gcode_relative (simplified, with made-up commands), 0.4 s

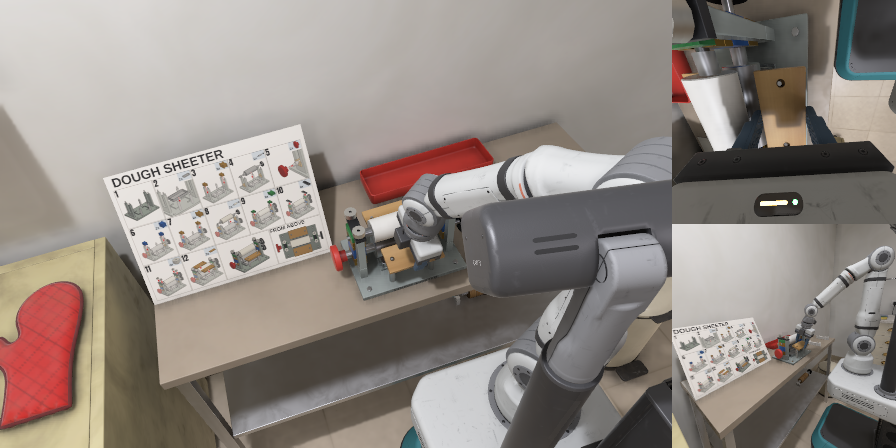R 371 116 852, 27 0 -96, -96 -1 -27, 55. Base. Camera -227 367 1697, 65 -11 -75, -28 -95 -10

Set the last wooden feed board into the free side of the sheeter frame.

G91 G1 X-1.0 Y-0.3 Z-1.8 A-0.1 B0.1 C-0.2 S44.8
